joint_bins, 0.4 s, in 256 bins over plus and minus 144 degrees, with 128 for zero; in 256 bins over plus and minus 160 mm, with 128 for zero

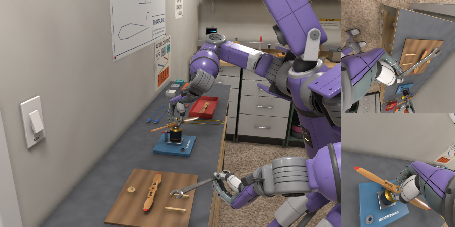R joints 138 52 -119 129 63 -98 136, 458 -248 111, 7 0 -100, 52 -85 4, 18, tips 16 32 124, 25 65 127, 7 64 125, -10 38 59. L joints 81 98 -71 122 -44 40 -70, 420 243 150, 43 -90 0, 0 0 100, 0, tips 16 -40 124, 24 -54 125, 6 -53 124, -10 -38 58. Torso joints 418. Base. Camera 623 916 583, -11 -93 -35, -99 12 1

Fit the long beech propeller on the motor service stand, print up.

127 128 128 128 127 128 128 8 128 128 128 128 128 128 128 128 128 128 128 128 128 128 128 128 128 128 128 0 128 128 128 128 128 128 128 128 128 128 128 128 128 128 128 128
